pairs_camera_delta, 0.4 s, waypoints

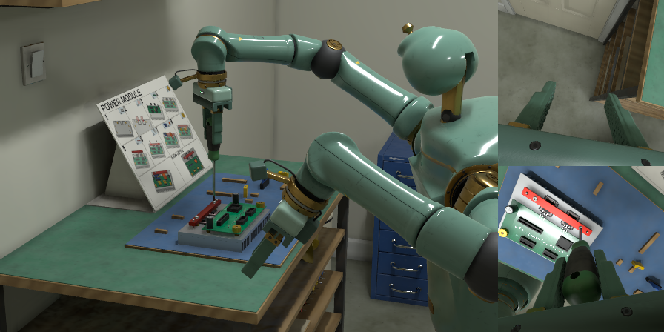R -84 -69 1920, 1 95 31, -47 -27 84, 33. L 11 150 1318, -55 76 36, 24 -27 93, 60. Camera 702, 1 -96 -29

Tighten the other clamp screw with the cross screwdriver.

R: position x=-1 y=+0 z=+2 rotation rx=-1.0 ry=+53.1 rz=+16.2 grip=-13 | L: position x=+0 y=+0 z=+0
